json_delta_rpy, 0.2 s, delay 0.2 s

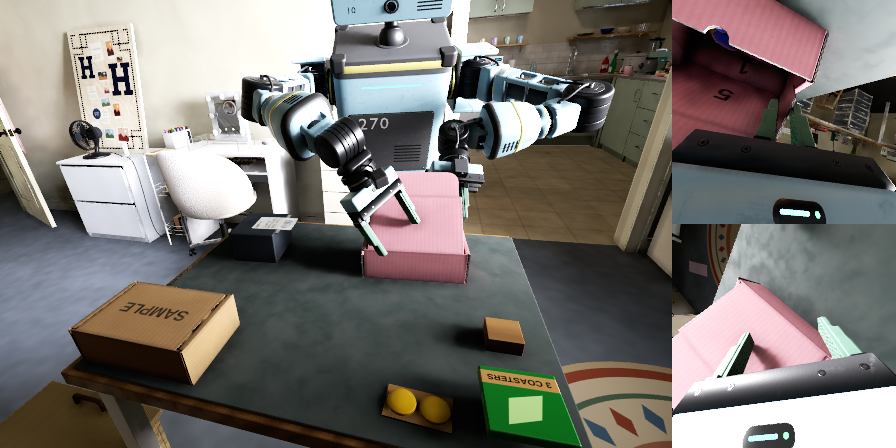R 621 -7 112, 4 51 -86, 65 -67 -36, 90. L 536 124 115, 80 -7 -59, -1 99 -13, 18. Base. Camera 1214 -50 419, -90 -12 -43, -10 99 -6

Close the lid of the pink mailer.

{"left": {"position": {"x": -11.6, "y": 6.0, "z": 8.2}, "rotation": {"roll": -0.5, "pitch": 1.1, "yaw": -0.1}}}
